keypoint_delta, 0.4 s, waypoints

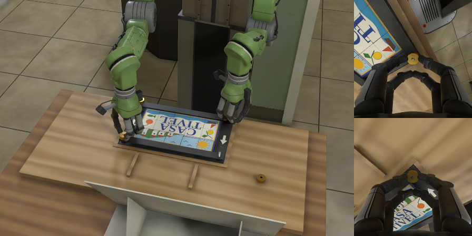R -141 951 1007, 0 100 0, -57 0 82, 18, tips 19 -17 146, 18 16 146, -18 5 141, -18 -5 141. L 184 950 1074, 0 100 0, 74 0 67, 19, tips 19 17 146, 18 -17 146, -18 -6 142, -18 6 142. Base. Camera 1004, 0 66 75, 100 -1 0

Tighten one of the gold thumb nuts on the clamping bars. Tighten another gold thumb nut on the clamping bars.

R502499484473499509528499492t500521491i500472487m500487494r500513494 L484500496494499467505499529t500484493i500523490m500510495r500490495 B500500500
